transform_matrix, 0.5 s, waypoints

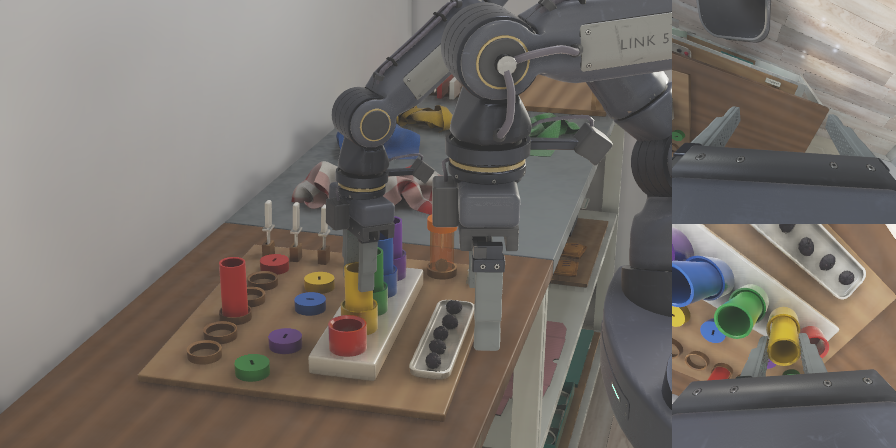R 500 -120 119, 4 2 -100, -48 88 0, 37. L 361 381 325, 0 0 -100, 0 100 0, 110. Base. Camera 415 1267 758, 8 -92 -37, -100 -7 -2
right matrix: -0.879 -0.475 0.044 0.500 -0.475 0.880 0.022 -0.120 -0.050 -0.002 -0.999 0.119; gripper: 0.037
left matrix: -1.000 0.000 -0.002 0.361 0.000 1.000 -0.001 0.381 0.002 -0.001 -1.000 0.325; gripper: 0.110
base: 0.000 0.000 0.000

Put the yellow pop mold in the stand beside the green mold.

right matrix: -0.879 -0.474 0.054 0.500 -0.473 0.881 0.032 -0.120 -0.063 0.003 -0.998 0.117; gripper: 0.056
left matrix: -1.000 0.000 -0.001 0.361 0.000 1.000 -0.001 0.380 0.001 -0.001 -1.000 0.325
base: 0.000 0.000 0.001
